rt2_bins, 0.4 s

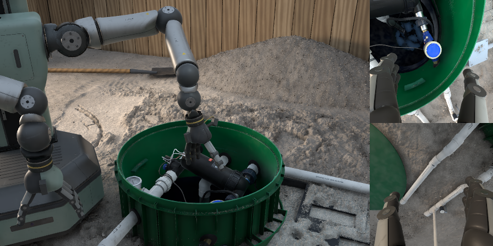R 550 84 355, 0 0 -100, 0 100 0, 126, tips 0 -75 145, 23 74 147, 0 74 147, -23 74 147. L 389 593 310, 16 19 -97, 92 31 22, 126, tips 0 76 145, 23 -75 147, 0 -74 147, -23 -74 146. Camera 1444 148 1007, -85 30 -43, 34 94 -2

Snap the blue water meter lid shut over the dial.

1 128 128 128 128 128 128 0 128 128 128 128 128 128 128 128 128 128 128 128 128 128 128 128 128 128 0 128 128 128 128 128 128 128 128 128 128 128 128
